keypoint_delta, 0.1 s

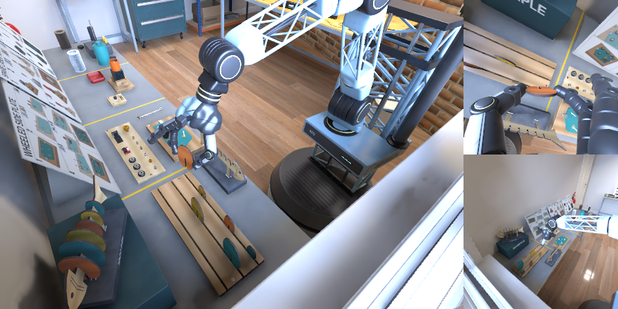R -116 514 508, -36 91 -21, -82 -20 54, 52, tips 0 -39 176, 30 101 174, 0 36 178, -30 100 174. Camera 1439, 2 71 71, 100 -2 0

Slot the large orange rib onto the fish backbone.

R517486519516496500526504457t500521495i500497502m500470491r500497501
